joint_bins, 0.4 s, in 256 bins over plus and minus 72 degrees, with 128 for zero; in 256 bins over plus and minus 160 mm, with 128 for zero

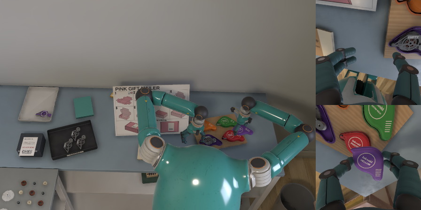R joints 94 66 -69 114 -92 88 -83, 459 -181 83, 2 -3 -100, 89 -46 3, 66, tips 0 -42 145, 12 39 146, -12 44 147. L joints 99 47 -73 126 -88 92 31, 325 71 71, -9 8 -99, 34 -93 -11, 87, tips 0 68 147, 12 -36 139, -12 -36 139. Torso joints 425. Base. Camera -694 84 1652, 61 11 -79, 22 -98 3

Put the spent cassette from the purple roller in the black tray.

128 128 128 128 128 128 128 102 128 128 128 128 128 128 128 128 128 131 119 126 120 121 129 75 116 128 108 124 128 128 127 128 128 127 128 128 128 128
